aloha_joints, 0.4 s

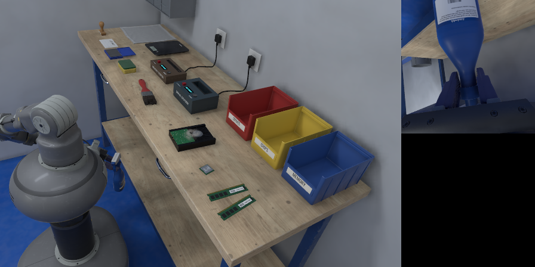R joints -130 114 -41 104 40 28 110, 269 199 507, 75 -44 -49, 51 86 0, 32. Torso joints 16. Camera -19 -933 1611, 45 66 -60, 86 -50 10
[-2.277, 1.988, -0.723, 1.811, 0.706, 0.483, 1.914, 0.35, 0.016]

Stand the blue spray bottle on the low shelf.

[-1.892, 2.084, -0.781, 1.535, 0.328, 0.385, 2.142, 0.00, 0.017]
